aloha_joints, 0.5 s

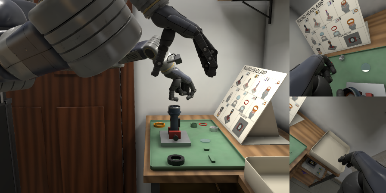R joints 41 103 -54 111 80 -106 66, 433 -130 316, 0 0 -100, 100 0 0, 96, tips 15 -12 123, 21 106 124, 4 106 125, -13 107 122, -28 104 102. L joints 62 86 -82 112 53 -91 76, 488 291 156, 0 0 -100, -86 -50 1, 24, tips 16 -20 107, 17 -74 108, 6 -44 74, -10 -40 66, -21 -39 60. Torso joints 541. Base. Camera 357 -712 372, -1 98 -19, 100 1 -2
[1.088, 1.502, -1.432, 1.947, 0.928, -1.580, 1.327, 0.25, 0.016, -0.020, 0.107, 0.017, -0.074, 0.108, 0.006, -0.044, 0.074, -0.010, -0.040, 0.066, -0.021, -0.039, 0.060, 0.723, 1.799, -0.950, 1.941, 1.390, -1.844, 1.160, 1.00, 0.015, -0.012, 0.123, 0.021, 0.106, 0.124, 0.004, 0.106, 0.125, -0.013, 0.107, 0.122, -0.028, 0.104, 0.102, 0.541, 0.000, 0.000, 0.000]

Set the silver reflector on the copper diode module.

[0.901, 1.475, -1.486, 1.591, 0.826, -1.643, 1.526, 0.25, 0.016, -0.020, 0.107, 0.017, -0.075, 0.108, 0.006, -0.043, 0.074, -0.010, -0.040, 0.065, -0.021, -0.039, 0.060, 0.725, 1.793, -0.955, 1.949, 1.385, -1.841, 1.163, 1.00, 0.015, -0.012, 0.123, 0.021, 0.106, 0.124, 0.004, 0.106, 0.125, -0.013, 0.107, 0.122, -0.028, 0.104, 0.102, 0.545, 0.000, 0.000, 0.000]
